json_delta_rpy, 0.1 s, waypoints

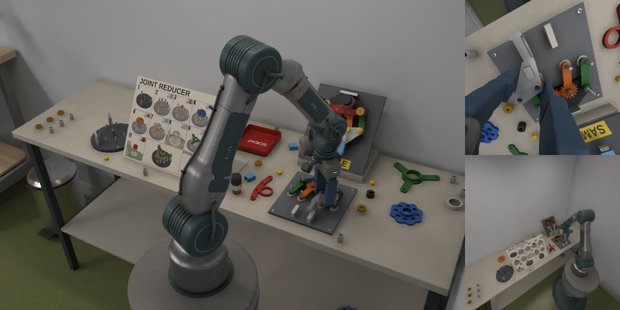R 479 -79 916, 3 5 -100, 50 86 6, 42. Base. Camera -538 -680 1911, 59 56 -59, 66 -75 -5

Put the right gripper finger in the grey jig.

{"arm": {"position": {"x": 0.2, "y": 0.1, "z": -5.2}, "rotation": {"roll": 0.0, "pitch": 0.1, "yaw": 0.0}, "grip": 0.38}, "base": {"forward": -0.3, "left": 1.2, "turn_left": 0.0}}
